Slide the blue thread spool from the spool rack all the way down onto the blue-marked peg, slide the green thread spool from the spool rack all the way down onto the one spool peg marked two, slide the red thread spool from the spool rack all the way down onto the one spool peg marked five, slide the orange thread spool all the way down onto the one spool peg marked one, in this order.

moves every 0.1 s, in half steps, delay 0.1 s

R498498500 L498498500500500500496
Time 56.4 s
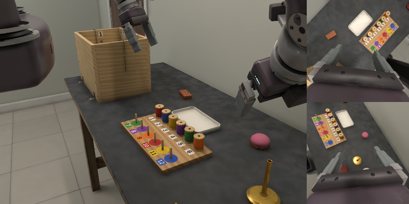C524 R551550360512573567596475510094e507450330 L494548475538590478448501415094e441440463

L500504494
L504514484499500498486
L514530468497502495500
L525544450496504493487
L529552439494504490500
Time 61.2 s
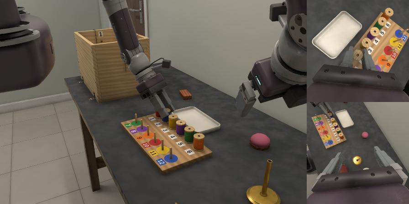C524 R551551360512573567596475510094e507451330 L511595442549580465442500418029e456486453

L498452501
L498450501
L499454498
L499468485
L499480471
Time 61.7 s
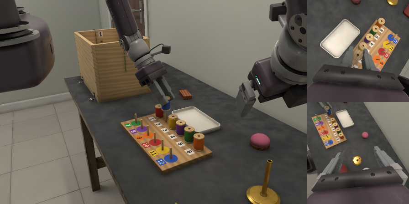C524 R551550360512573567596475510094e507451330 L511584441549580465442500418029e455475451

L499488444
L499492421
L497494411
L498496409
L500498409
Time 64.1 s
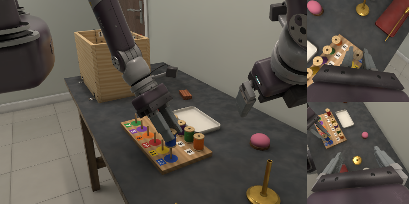C524 R551551360512573567596475510094e507451330 L511587392549580465442500418029e452480420

L499508496
L499508498
L498508501
L496512501
L498512501
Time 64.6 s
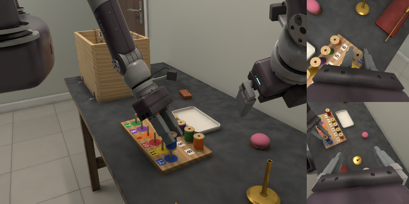C524 R551550360512573567596475510094e507451330 L511590391549580465442500418029e452483419

L498508501
L498508501
L498508500
L498510501
L498510501
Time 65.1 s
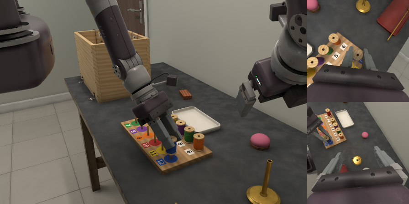C524 R551550360512573567596475510094e507451330 L511592391549580465442500418029e453485419

L498508501
L498508501
L496510501
L498510500
L498510500
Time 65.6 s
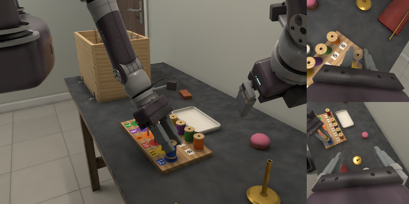C524 R551551360512573567596475510094e507451330 L511596391549580465442500418029e453487419

L498508501
L498506501
hold
hold
hold
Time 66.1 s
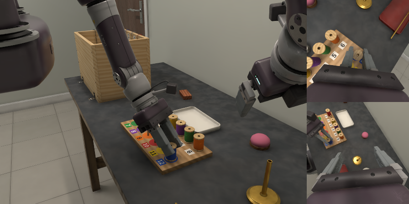C524 R551550360512573567596475510094e507451330 L511597391549579465442500418029e453489419

L500498502500500500500
hold
L498498500
hold
L498498500500500500516
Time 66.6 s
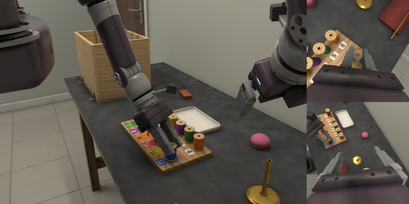C524 R551551360512573567596475510094e507451330 L512597391549580465442500419029e453489419

hold
hold
hold
L498494501
L498484501
L496470501
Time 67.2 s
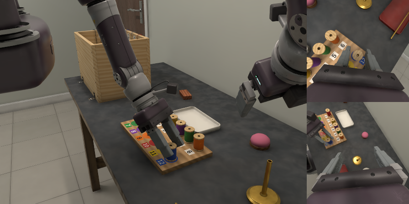C524 R551551360512573567596475510094e507451330 L512597391549580465442500419045e453489419

L496456501
L501450504
L511456515
L525468533
L543484558499500498500
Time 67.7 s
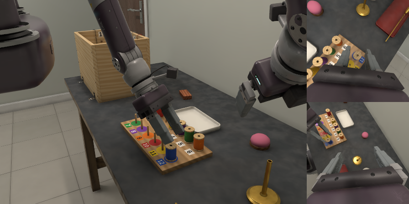C524 R551550360512573567596475510094e507451330 L512587393549580465442500418045e452480420

L554496575
L551500570499500498500
L539502557
L524504537
L511506521500498498500
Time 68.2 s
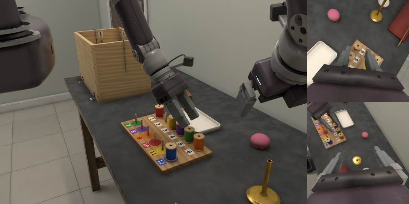C524 R552551360512573567596475510094e507450330 L525586410550579464442500419045e462480432

L504508509
L501506504
L500504502
L498502501
hold
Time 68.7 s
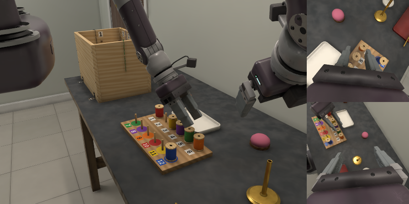C524 R551551360512573567596475510094e507451330 L527588411551578464442500418045e463482432

hold
hold
L496514501
L496528501
L496536501
L496536501
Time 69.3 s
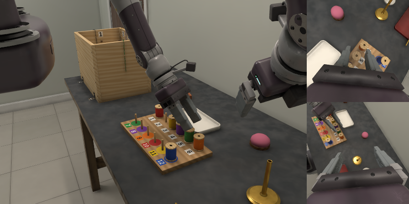C524 R551550360512573567596475510094e507451330 L527591411551578464442500418045e463486432

L496526501
L498514501
hold
hold
hold
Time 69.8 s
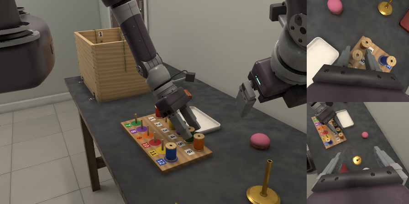C524 R551551360512573567596475510094e507451330 L526597411551578464442500418045e463492432

L498498501500500500460
L498498501500500500460
L498498501500500500463
L498498500
L498496500
L498488500
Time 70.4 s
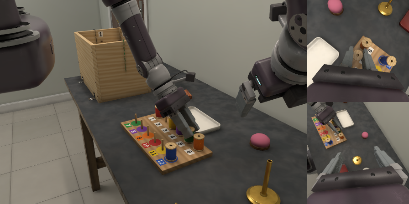C524 R551551360512573567596475510094e507451330 L526597411551578464442500418029e463491432

L498476501
L498462501
L498452501
L498450500
L498454501
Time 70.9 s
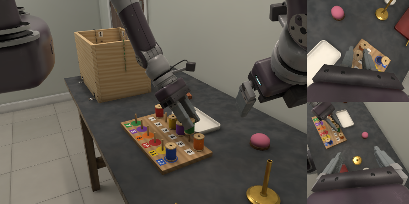C524 R551551360512573567596475510094e507451330 L526588412551578465443500418029e462482432

L491466512
L483478529
L470488556
L458492576
L457496580
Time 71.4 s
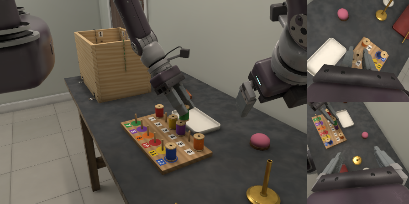C524 R551551360512573567596475510094e507451330 L521582422551578464442500418029e459476439

L459500572
L466504562500500500500
L471506552
L475508543
L482510533
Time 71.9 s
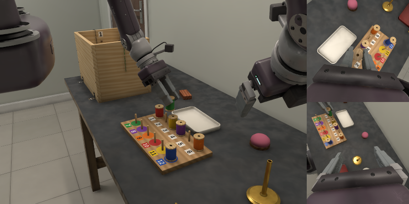C524 R551551360512573567596475510094e507451330 L513583437551578464442500418029e456475449

L486512521
L490510514
L494510507
L497510503
hold
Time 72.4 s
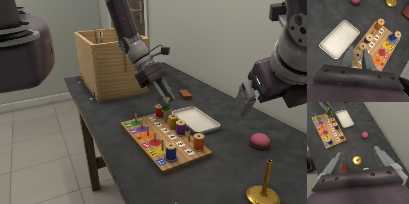C524 R551550360512573567596475510094e507451330 L511587441551578464442500418029e455478453

hold
L498498500
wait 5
L498502501
L498506501
L498508501
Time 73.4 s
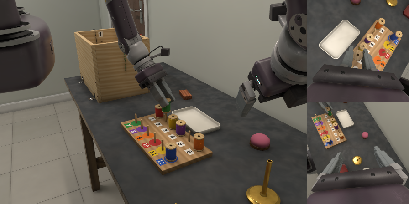C524 R551550360512573567596475510094e507451330 L511587442551578464442500418029e456479453

L498510501
L498510501
L498510501
L498510501
L498508501
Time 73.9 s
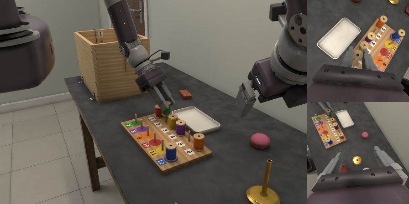C524 R551551360512573567596475510094e507451330 L511591442551578464442500418029e456482453

L498508500
L498510500
L498510501
L498508501
L498508500
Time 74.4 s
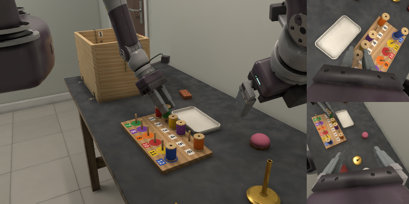C524 R551550360512573567596475510094e507451330 L511593442551578464442500418029e457484453

L498510500
L498510501
L498510501
L498508501
L498508500
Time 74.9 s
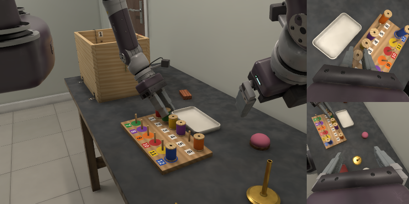C524 R551551360512573567596475510094e507451330 L511597442551578464442500418029e457488454

L498508500
hold
hold
hold
L500498502
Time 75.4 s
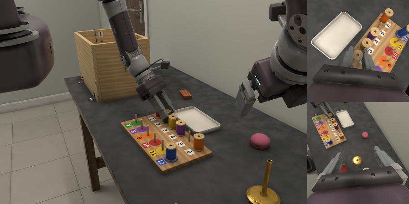C524 R551551360512573567596475510094e507451330 L511597442551578464442501418029e457489454

hold
hold
hold
L498500500500500498516
hold
L498498500500500500500
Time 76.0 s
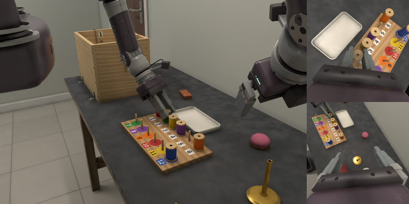C524 R551550360512573567596475510094e507451330 L511598442551578464442501418040e457489454

hold
hold
L496488501
L496476501
L498460501
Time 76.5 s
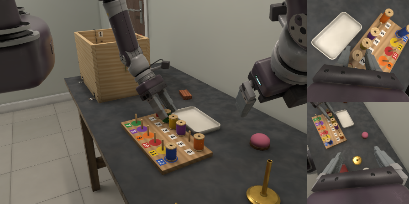C524 R551551360512573567596475510094e507451330 L511597442551578464442501418045e457488453

L498450501
L494452509500500502500
L487462519
L481480534500500502500
L476496546501500502500
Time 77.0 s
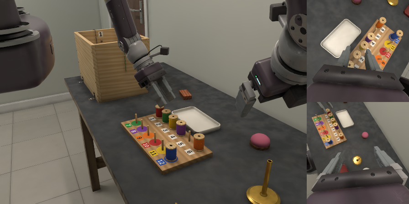C524 R551551360512573567596475510094e507451330 L510586444551579465443501418045e455477454

L478506540501502502500
L484508525
L491510512
L497508505
L498506500
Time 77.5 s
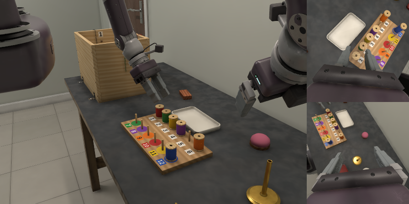C524 R551550360512573567596475510094e507451330 L506587452550579465442500419045e453477460

L498502500
hold
L498500501
hold
hold
L498512500
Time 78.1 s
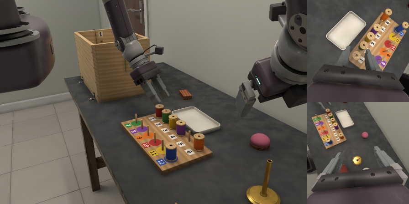C524 R551550360512573567596475510094e507451330 L506588452549580465442500419045e454479460

L498528500
L498538500
L500536502
L498524501
L496512501
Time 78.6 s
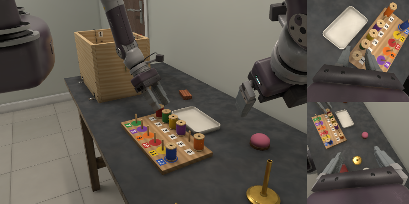C524 R551551360512573567596475510094e507451330 L506595452549580465442500419045e455486461

L496506499
hold
hold
L498498501500500500460
L498498501500500500460
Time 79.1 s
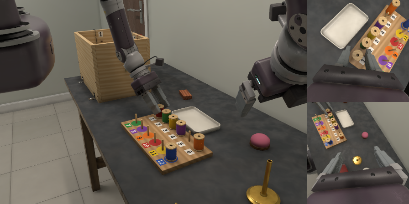C524 R551550360512573567596475510094e507451330 L506598452549580465442500419045e455487461

L498498501500500500460
L498498500500500500490
L498496500500500500490
L498486500500500500490
L498476500
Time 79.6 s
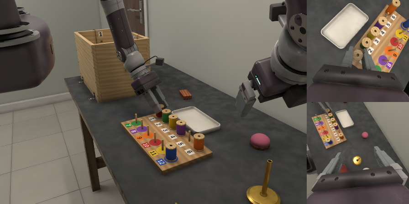C524 R551551360512573567596475510094e507451330 L506597452549580465442500419029e455487461

L498464500
L498452501
L498450501
L500454498
L505468487
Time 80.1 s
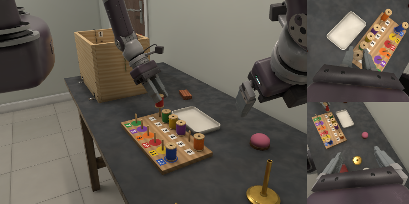C524 R551550360512573567596475510094e507451330 L506587452549580465442500418029e453478460

L514480470
L528488445
L538490421
L543494410
L543496410
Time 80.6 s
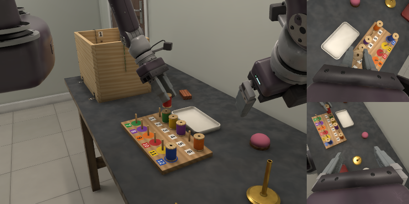C524 R551551360512573567596475510094e507451330 L513582438549580465442500419029e456474452

L539500419
L534502428
L529504439
L525504449
L520506460
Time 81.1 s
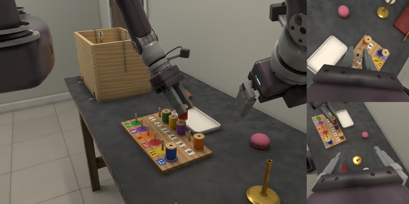C524 R551551360512573567596475510094e507451330 L523583419549580465442500419029e461476438

L516506469
L507510479
L503510486
L499510496
L500508500
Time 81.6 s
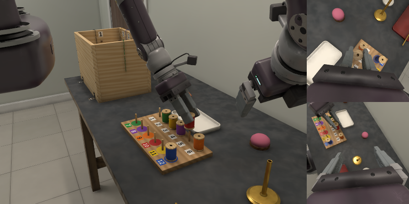C524 R551551360512573567596475510094e507451330 L526586412549580465442500419029e463480432

hold
hold
hold
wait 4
L498500500
L498506500
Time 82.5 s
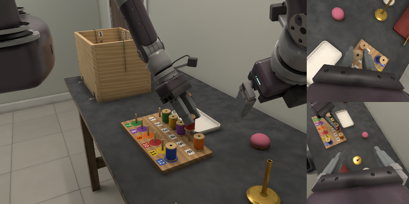C524 R551551360512573567596475510094e507451330 L526587412549580465442500419029e463481432

L498508500
L498510500
L496510499
L496510501
L498510501
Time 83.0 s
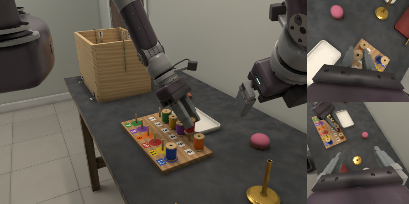C524 R551551360512573567596475510094e507451330 L526590411549580465442500419029e463484432

L498508501
L498508501
L498508501
L498510501
L498510500
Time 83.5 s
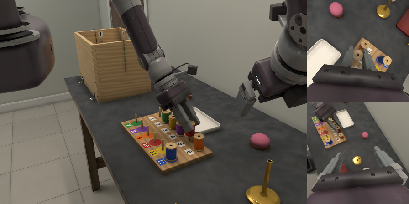C524 R551550360512573567596475510094e507451330 L527593412549580465442500419029e464486432

L498508500
L498508501
L498510501
L498510501
L498508500
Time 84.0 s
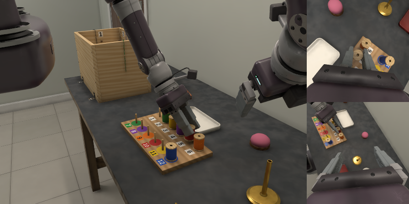C524 R551551360512573567596475510094e507451330 L527596412549580465442500419029e464489432

L498508501
L498506501
hold
hold
hold
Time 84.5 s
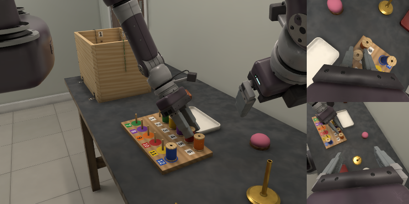C524 R551550360512573567596475510094e507451330 L527597412549579465442500419029e464491432

L498502500502500500516
hold
hold
L496498501
L496490501
L498476501
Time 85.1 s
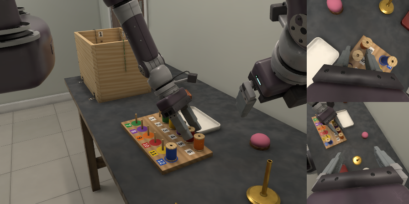C524 R551551360512573567596475510094e507451330 L527598412549580465442500419045e464491432

L498462501
L498450501
L501450494498500500500
L507458481
L514472468499500498500
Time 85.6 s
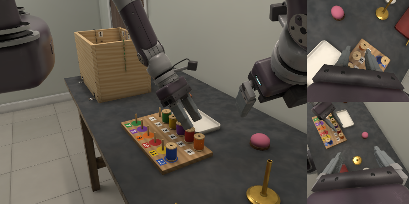C524 R551550360512573567596475510094e507451330 L527588411550580465442500419045e463483432

L521488458497500495500
L520500460
L512506470497500497500
L504508484
L501508496
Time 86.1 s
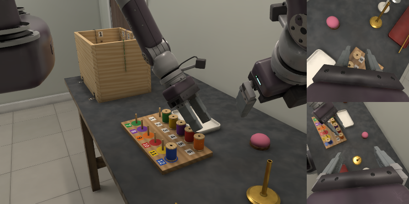C524 R551551360512573567596475510094e507451330 L531586402551578464442500418045e464483426

L498506500
L498504501
hold
hold
hold
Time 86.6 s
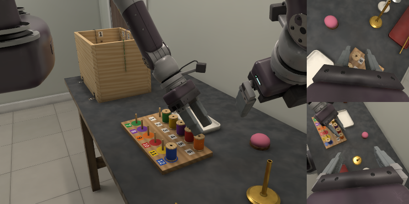C524 R551551360512573567596475510094e507451330 L532588401552577463442500418045e464485426

L498514501
L498528501
L498536501
L498536501
L496526501
L498514501
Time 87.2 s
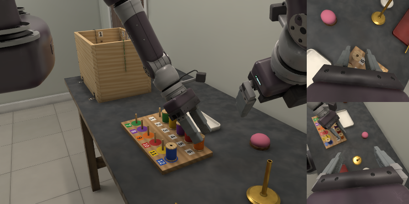C524 R551551360512573567596475510094e507450330 L532596401551577463442500419045e465493426

hold
hold
hold
L496498501500500500460
L498498501500500500460
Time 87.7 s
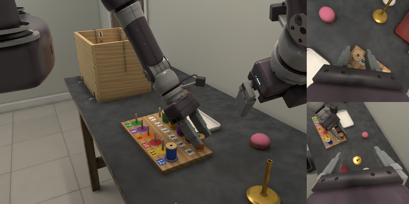C524 R551551360512573567596475510094e507451330 L532597401552577463442500418045e465494426

L498498500500500500463
hold
L498496501
L498488501
L498476501
L498462500
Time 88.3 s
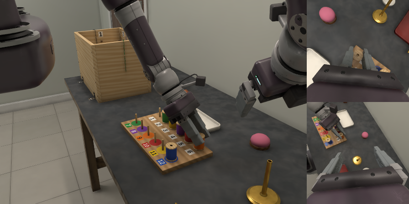C524 R551551360512573567596475510094e507451330 L532597401552577463442500418029e465493426

L498452500
L498450500
L497454503
L490466514
L482480531
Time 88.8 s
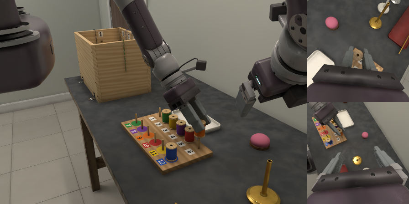C524 R551551360512573567596475510094e507451330 L532585402552577463442500418029e464483426

L468488556
L458492578
L451494591
L450496593
L451500591
